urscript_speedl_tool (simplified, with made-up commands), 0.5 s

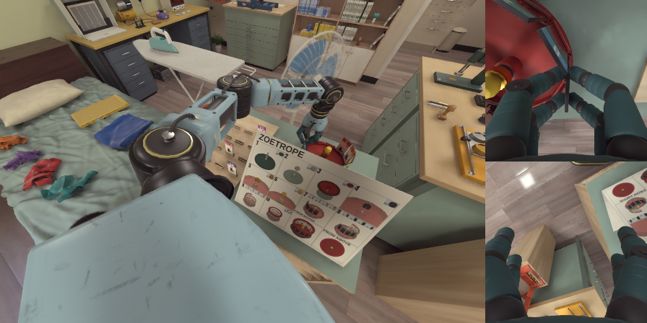R 423 267 -68, 0 100 0, -52 0 85, 112, tips 19 -66 131, 19 66 131, -19 66 131, -19 -66 131. L 273 504 480, 2 100 0, -81 1 59, 0, tips 18 8 130, 19 -6 131, -19 -6 131, -19 8 130. Base. Head 59 54. Camera 622, 0 81 59, 100 0 0

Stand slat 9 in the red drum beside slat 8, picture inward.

right: speedl(in_tool([0.000, 0.000, 0.000, 0.00, 0.00, 0.00]), a=5)
right: rq_move(0)
right: set_thumb([0.000, 0.000, 0.000])
right: set_index([0.000, 0.000, 0.000])
right: set_middle([0.000, 0.000, 0.000])
right: set_ring([0.000, 0.000, 0.000])
left: speedl(in_tool([0.045, -0.005, -0.001, 0.00, 0.00, -0.48]), a=5)
left: rq_move(255)
left: set_thumb([0.000, 0.026, 0.013])
left: set_index([0.000, -0.041, 0.025])
left: set_middle([0.000, -0.042, 0.026])
left: set_ring([0.000, 0.042, 0.025])
set_base([0.000, 0.000, 0.000])
set_head([0.00, 0.00])
